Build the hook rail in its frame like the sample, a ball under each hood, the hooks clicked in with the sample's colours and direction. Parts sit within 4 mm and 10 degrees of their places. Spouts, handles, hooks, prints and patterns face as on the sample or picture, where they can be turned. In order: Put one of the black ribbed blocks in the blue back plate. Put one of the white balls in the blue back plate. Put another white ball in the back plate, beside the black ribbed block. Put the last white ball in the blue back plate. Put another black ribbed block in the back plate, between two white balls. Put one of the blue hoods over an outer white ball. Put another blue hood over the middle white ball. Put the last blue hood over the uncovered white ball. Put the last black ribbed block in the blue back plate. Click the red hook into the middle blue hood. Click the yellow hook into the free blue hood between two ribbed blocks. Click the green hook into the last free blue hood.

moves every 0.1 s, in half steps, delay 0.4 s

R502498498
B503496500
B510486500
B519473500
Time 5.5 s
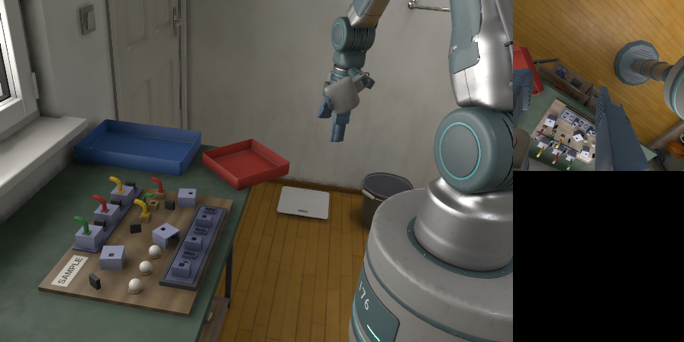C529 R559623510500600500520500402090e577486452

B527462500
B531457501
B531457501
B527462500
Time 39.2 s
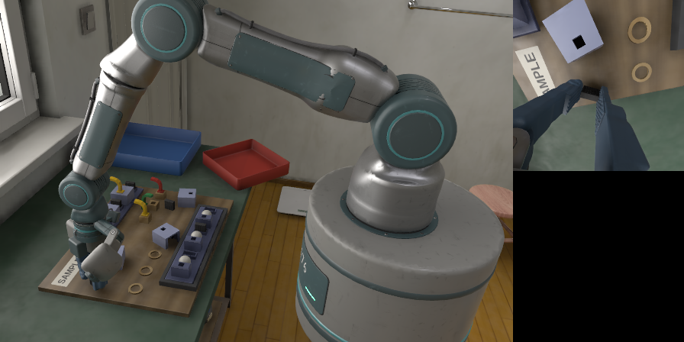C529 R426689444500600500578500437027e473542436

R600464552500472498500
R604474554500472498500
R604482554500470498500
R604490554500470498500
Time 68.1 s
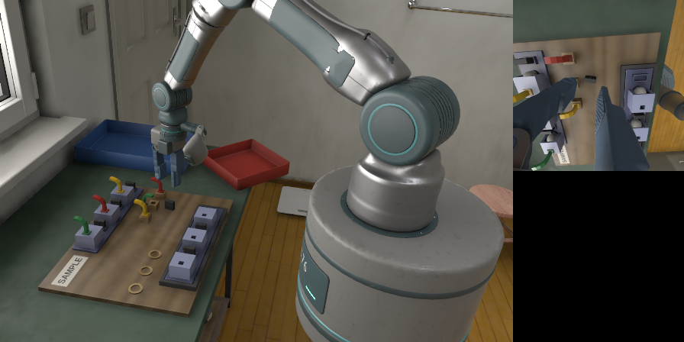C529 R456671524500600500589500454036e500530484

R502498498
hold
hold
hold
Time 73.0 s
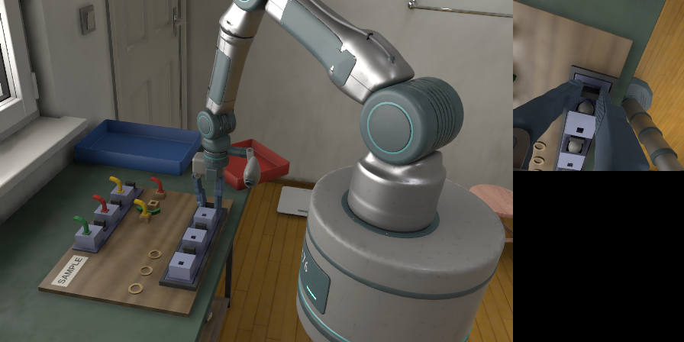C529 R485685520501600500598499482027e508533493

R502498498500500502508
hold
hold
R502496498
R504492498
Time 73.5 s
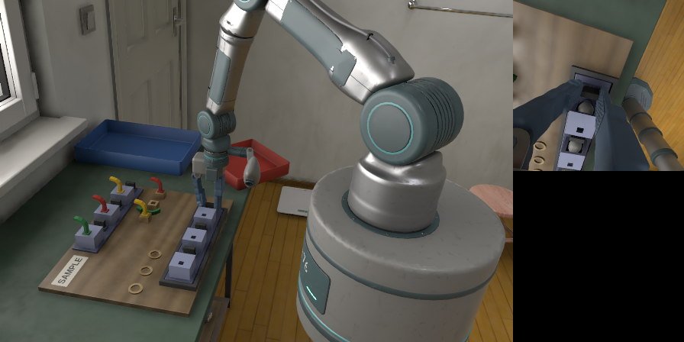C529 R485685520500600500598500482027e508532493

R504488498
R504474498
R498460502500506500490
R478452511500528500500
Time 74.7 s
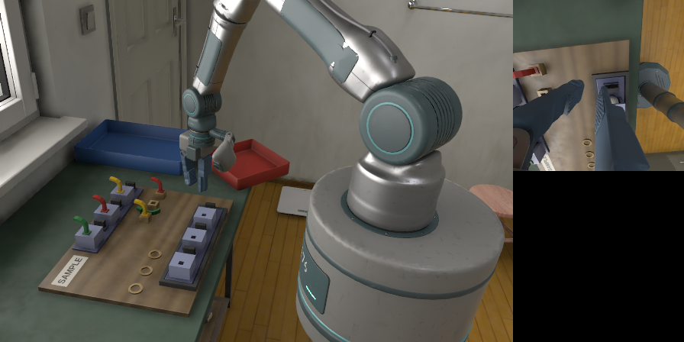C529 R473673525500600500581500441025e507527489

R433500529502574502500
R441504526502564502500
R453508520500550502500
R471508513500532502500
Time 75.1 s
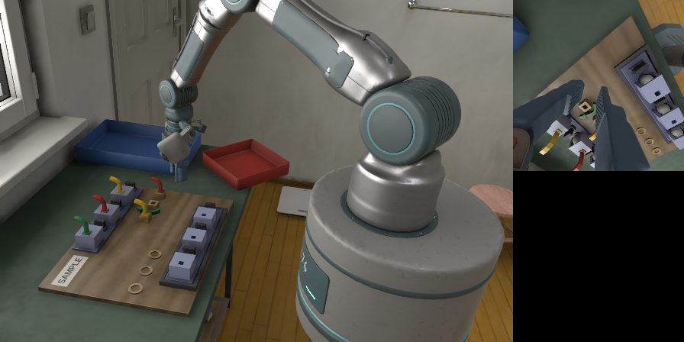C529 R458671532501600500537500407025e502534488

R488506506502518502500
R498502500
R500500500
hold
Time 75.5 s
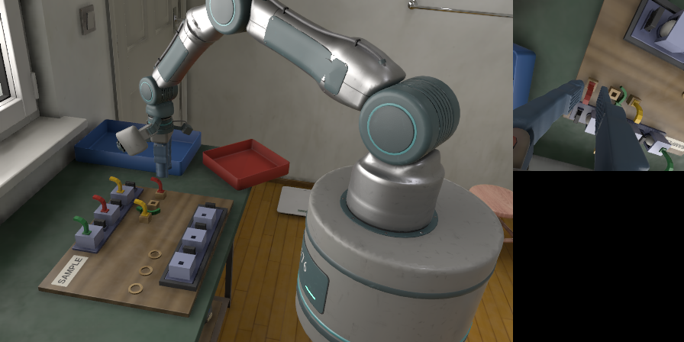C529 R445672538501600500491500400025e497544489

R502498498500500500500
R502496498
hold
hold
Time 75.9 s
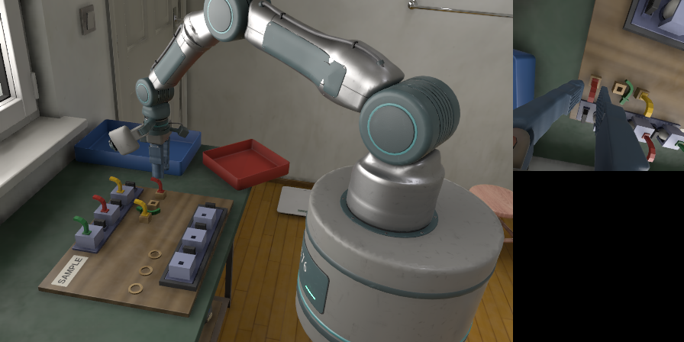C529 R443673539500600500483500401025e497547489

R502512498
R504528498
R504544498
R504548500
R502542500
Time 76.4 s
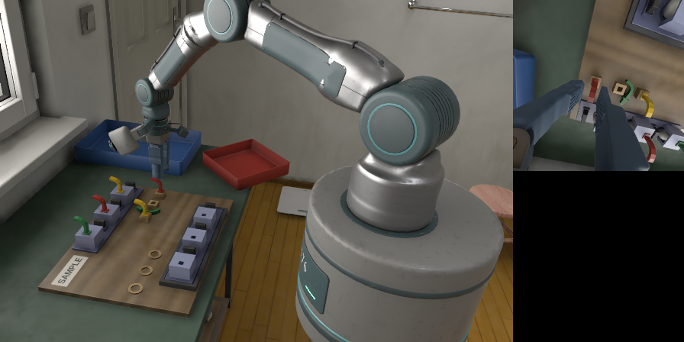C529 R443673539500600500483500401025e497547489

R502530500500502502475
R502514500
hold
hold
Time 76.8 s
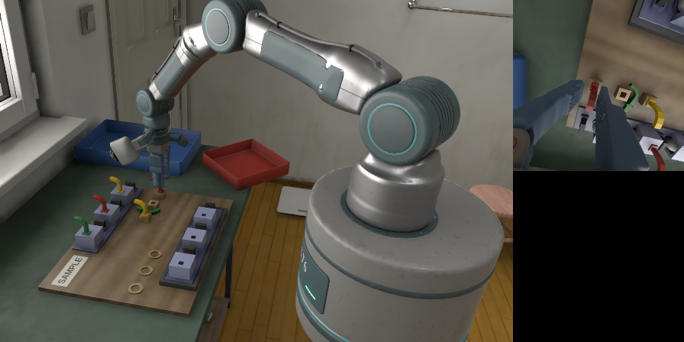C529 R443682539500600500483500401025e496554490

hold
hold
R504494498
R504478498
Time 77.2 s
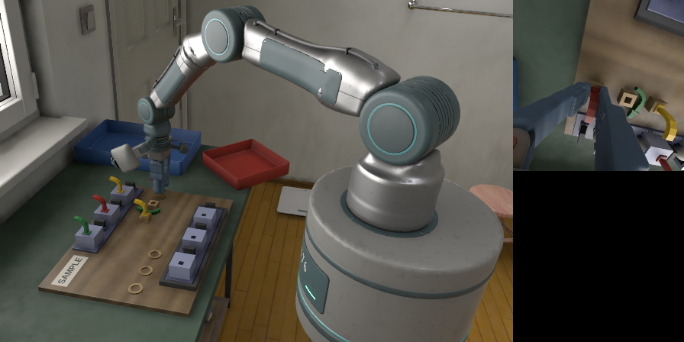C529 R443686539500600500482500402011e495558491

R504454494
R513422476
R524404453
R539410427
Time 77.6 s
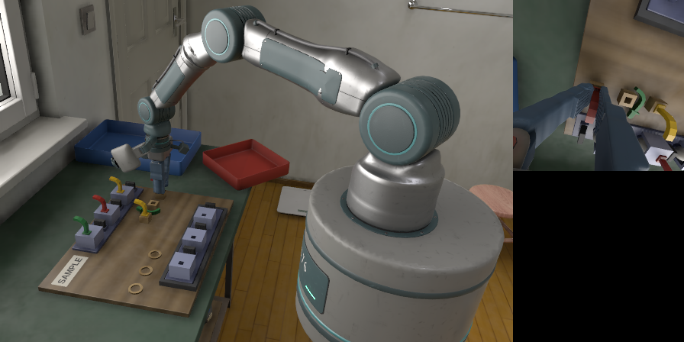C529 R443686539500600500482500402010e495558491

R552434404
R558456390
R561470384
R563484384
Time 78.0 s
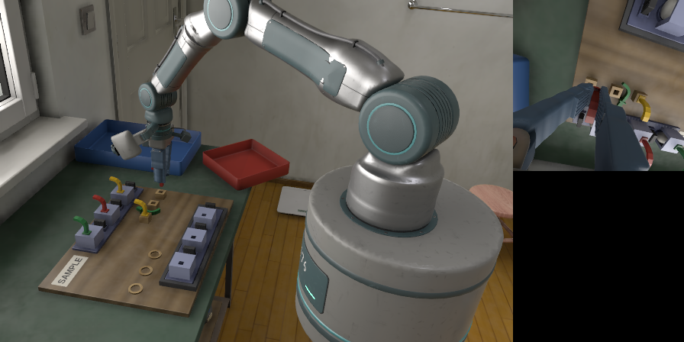C529 R445673535499600501482500402010e497542488

R563494382
R563508382498500498500
R561520386
R550536404
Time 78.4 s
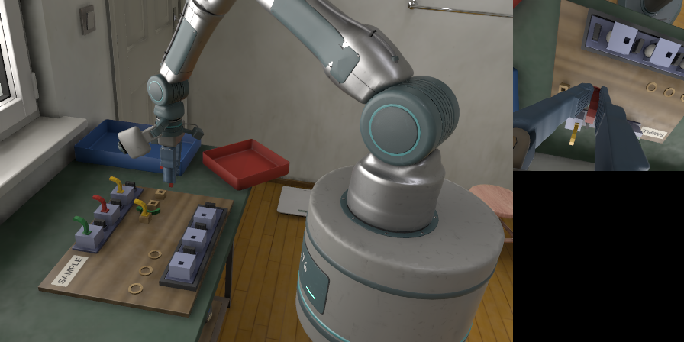C529 R456662513499600501482501402010e501521477

R539544425
R526538457
R513526480
R504512494
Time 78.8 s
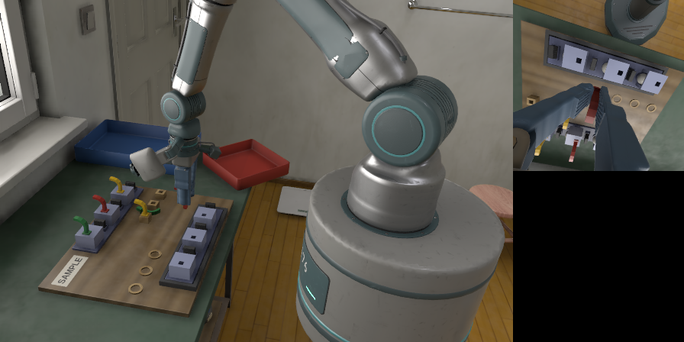C529 R469664489500600501482500402010e500512468

hold
hold
R502498498
hold
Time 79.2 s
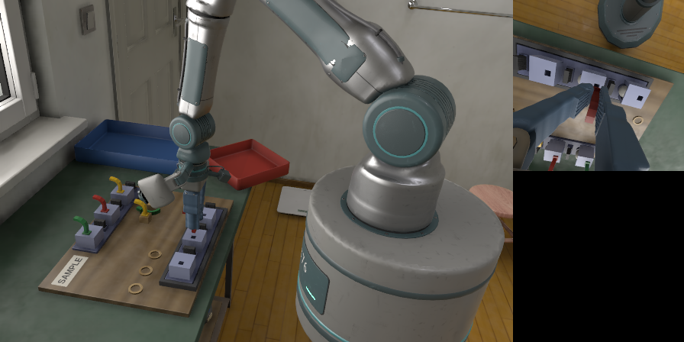C529 R474672478500600500482500402010e496516466

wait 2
R500504500500496500500
R498512500500492500500
R498516500
R500516498
R502518498
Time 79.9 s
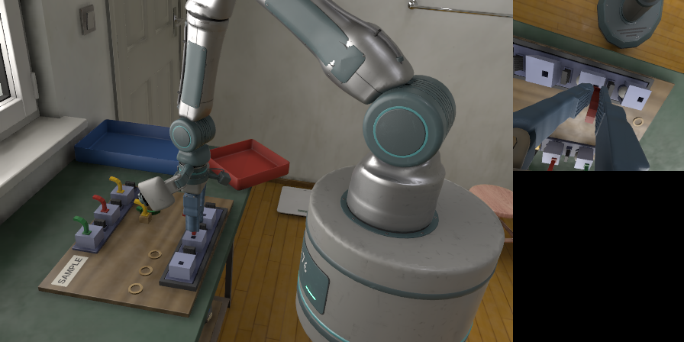C529 R474673478500600500482500402010e496517466

R502520498
R502520500
R502520498
R500524498
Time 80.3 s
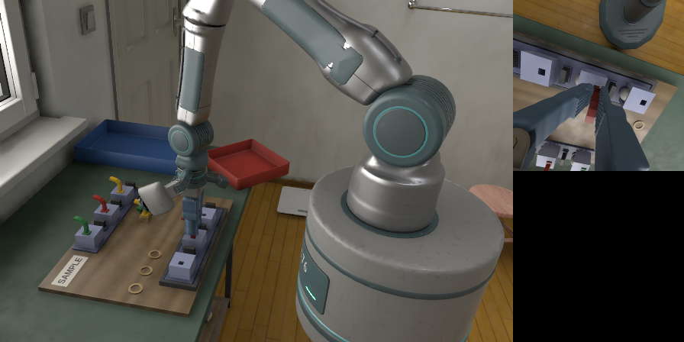C529 R473677478500600500486500401010e494520467

R500530498
R500532498
hold
hold
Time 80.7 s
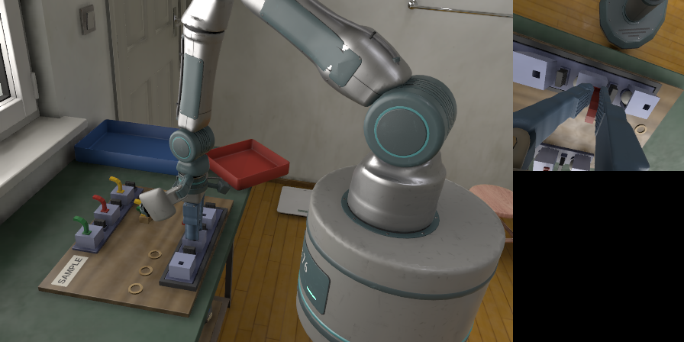C529 R474679478500600500486500401010e492523467

R502514498
R502498498
R502492498500500500500
R502490498
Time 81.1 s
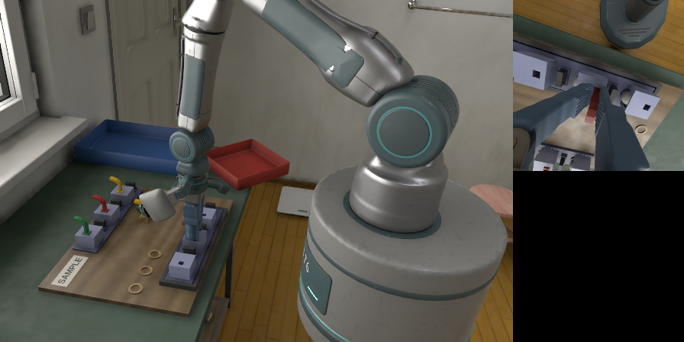C529 R474680478500600500486500401010e492523467

R502490498
hold
hold
hold
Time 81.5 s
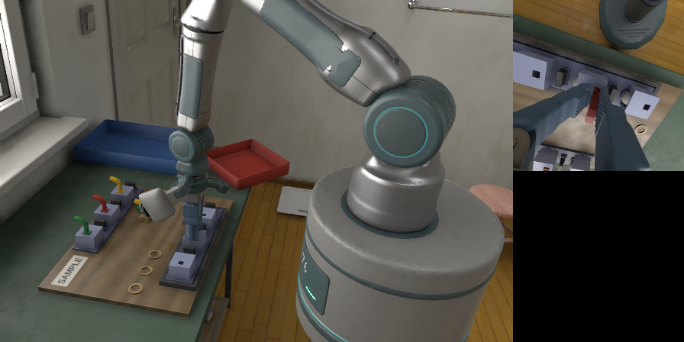C529 R474679478500600500486500401010e493522467

hold
R502498500
R502502500500500500510
R502502498500500500508
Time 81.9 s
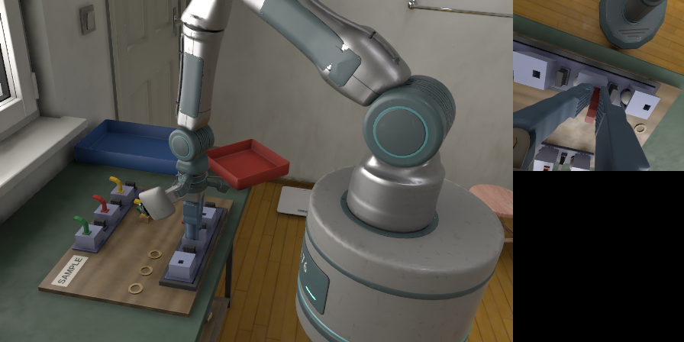C529 R474679478500600500486500401010e493522467

hold
R502498498
hold
R502496498
R502490496
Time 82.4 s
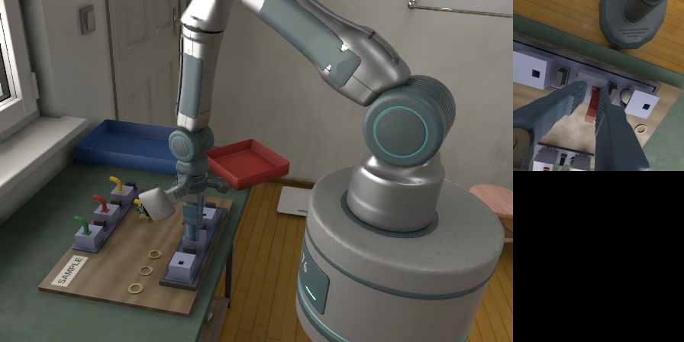C529 R474679478500600500486500401019e493522467

R502474496
R502458498
R502434500500502500500
R500416502500510500503
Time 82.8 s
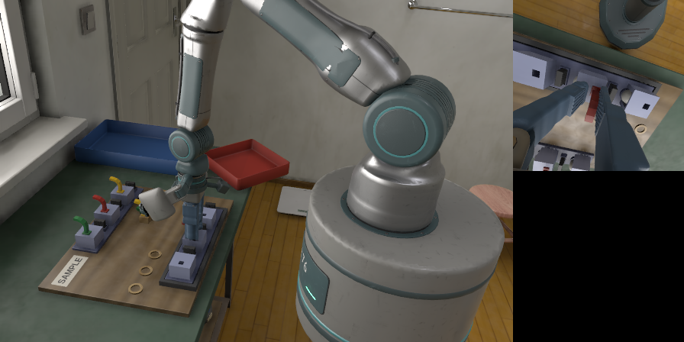C529 R474679478500600500486500401018e493522467

R490412510500534500500
R479424519500558500500
R471448529500576500500
R467470533500584500500
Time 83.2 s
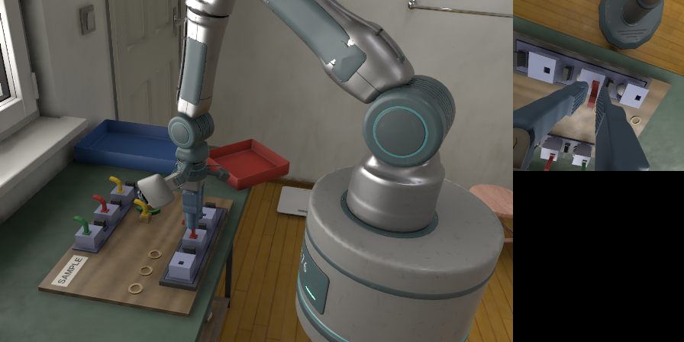C529 R473669478500600500484500401018e496515465

R467486533500588500500
R469496533500590500500
R469502533502590500500
R467508533502588500500
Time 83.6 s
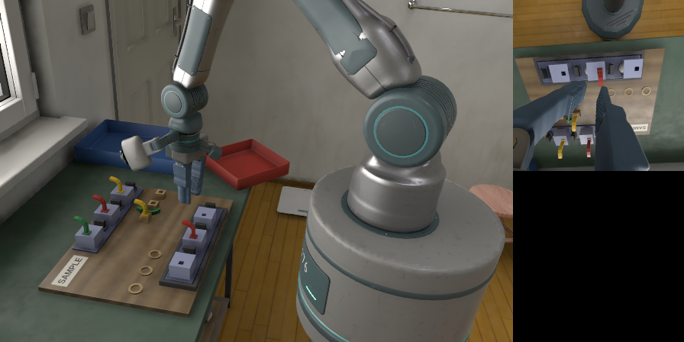C529 R469655483500600500443500418021e504505462

R467512531502588500500
R469516531500590500500
R467516533502588502500
R469518533502588500500
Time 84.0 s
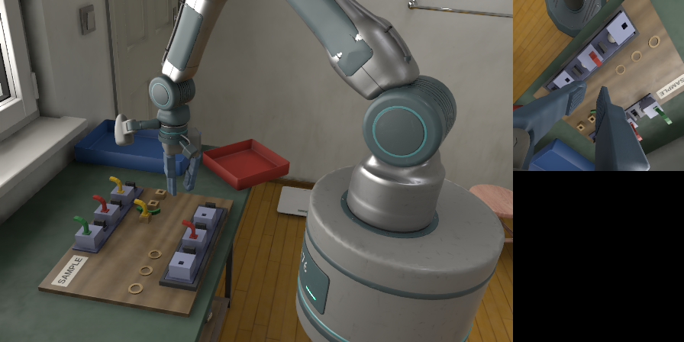C529 R461655490500600500405500470021e502508464

R469522533502588500500
R469524533502588500500
R469526533502588502500
R469526531502588502500
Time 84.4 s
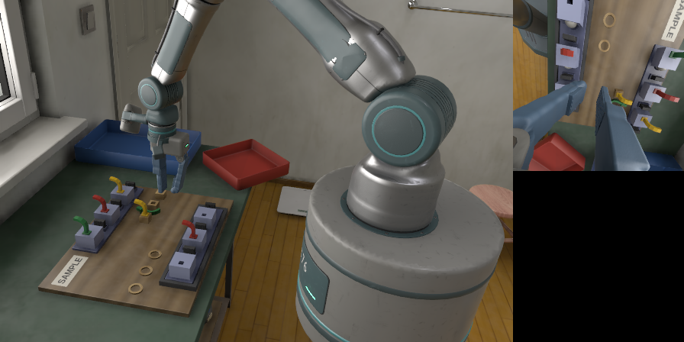C529 R454659498500600500406500534021e499514468

R469528531500586500500
R469530531500584500500
R473528527502574500500
R479524521502562500500
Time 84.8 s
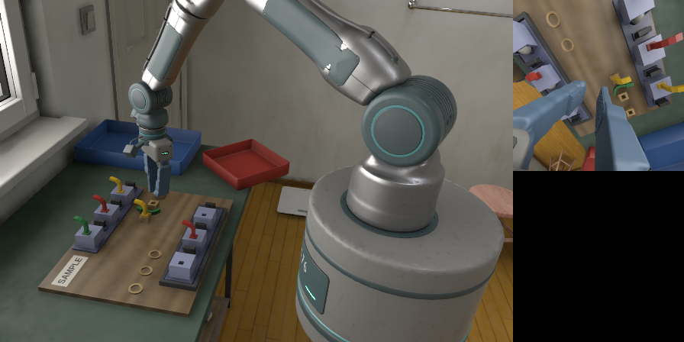C529 R447665505500600500446500584021e495523472

R485514513502542500500
R494508508500522502500
R498502502500508502500
R502500500
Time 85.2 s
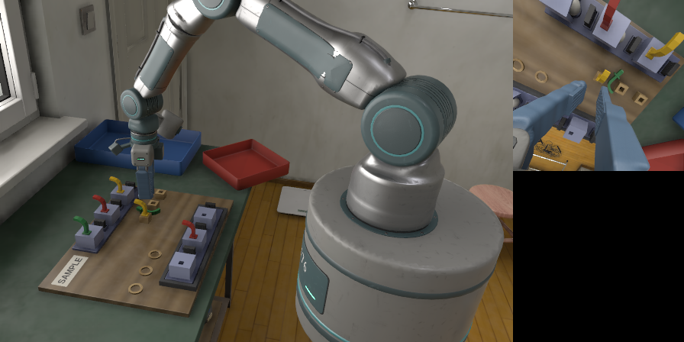C529 R440671511500600500501500600021e492533476

R502498498502500500500
hold
R502496498500500500500
hold
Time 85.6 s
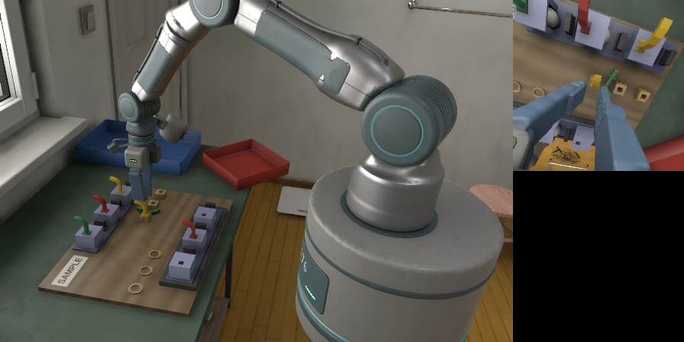C529 R438673513500600500517500599021e491537477

hold
hold
R502512498500502500500
R504528498
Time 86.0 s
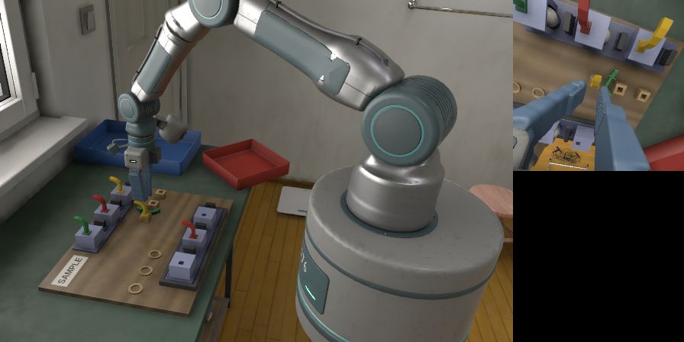C529 R438673513500600500517500599021e490537477

R504544498
R504548498
R502542496
R502530496500500502479
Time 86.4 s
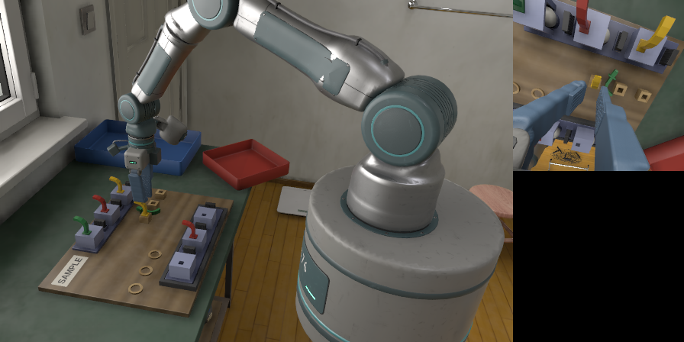C529 R438675513500600500518500598021e490538477

R502514496
R502502498502500500500
hold
R502496498
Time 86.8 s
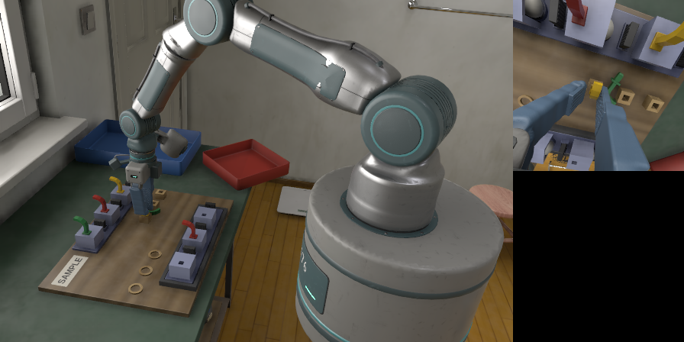C529 R438685513500600500518500598021e488546478

R502478498
R504456498
R516426497
R538410493
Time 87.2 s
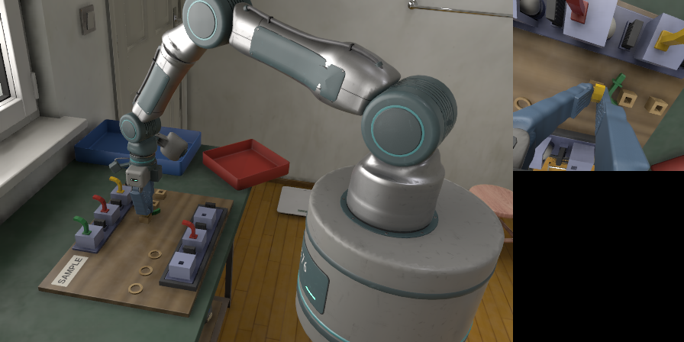C529 R438686512500600500518500598011e488547478

R573418487
R607442480
R625472477
R627492477
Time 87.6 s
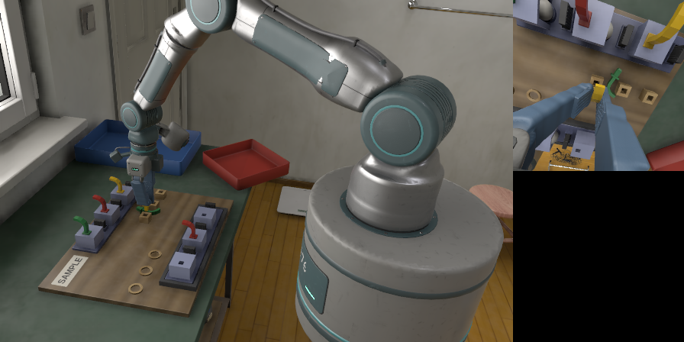C529 R440676512500600501518499598010e490540477

R613516478
R591528482
R557530488
R526522493
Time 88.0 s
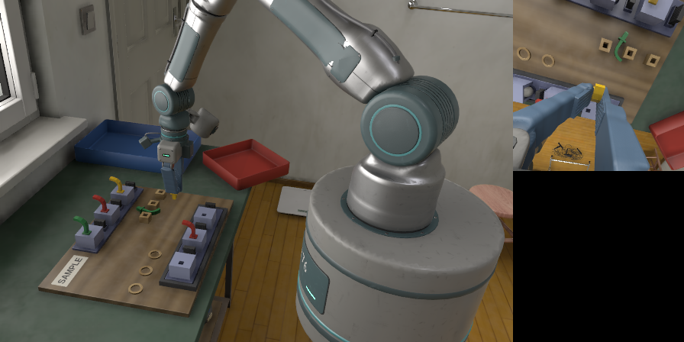C529 R462666508499600501518499598010e500521477

R508512496
R504504498
hold
hold
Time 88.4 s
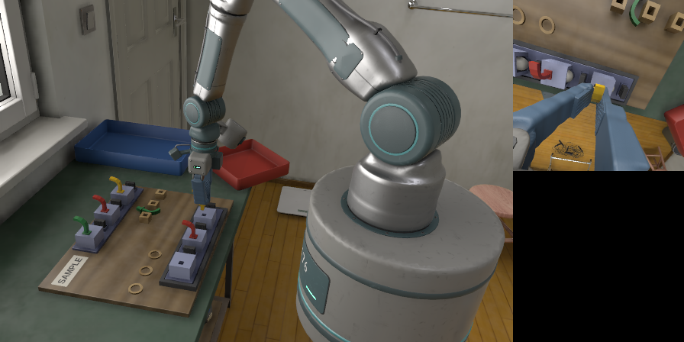C529 R478672505500600500518500598010e505519481

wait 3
R502506502
R502516502500502500500
R502522502
R502522500500502502500
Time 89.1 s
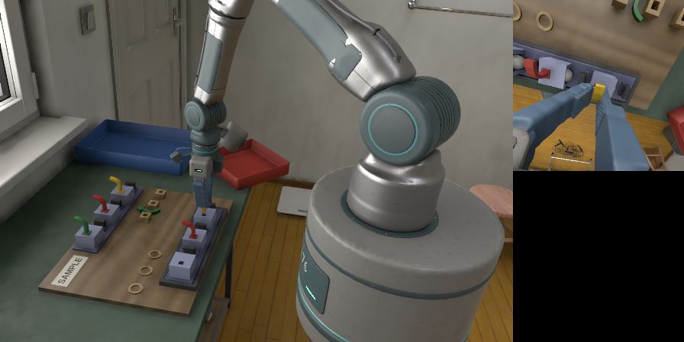C529 R479673505500600500518500598010e505520481

R502524498
R502524498
R500524500502500500500
R500528500
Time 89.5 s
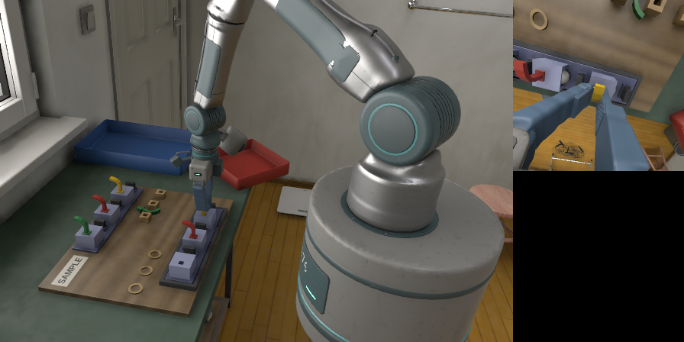C529 R479677506500600500519500598010e504523483

R500530500
hold
hold
R500512500
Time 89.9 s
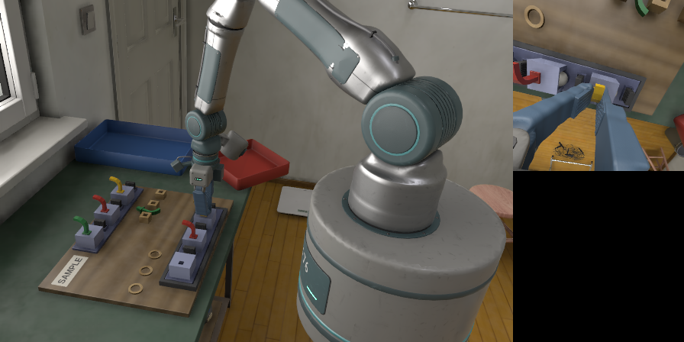C529 R479679506500600500519500598010e502526484

R500496498500500500500
R500492498
R502490498
hold
R502490500
